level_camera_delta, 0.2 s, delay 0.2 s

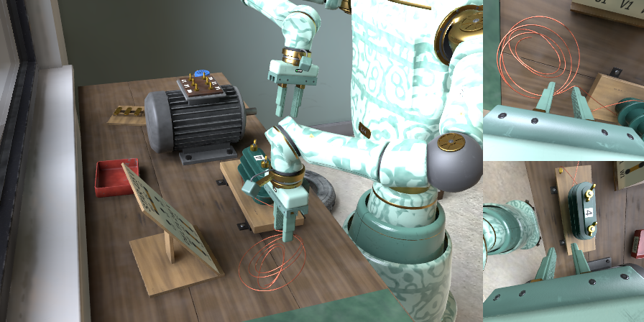R 114 515 1152, -13 97 -18, -92 -19 -35, 30. L 89 643 844, 0 100 2, -34 -2 94, 33. Base. Camera 716, 0 49 87, 100 0 0

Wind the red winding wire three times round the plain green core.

R500500499500500500500 L498499492499495501497 B500500500
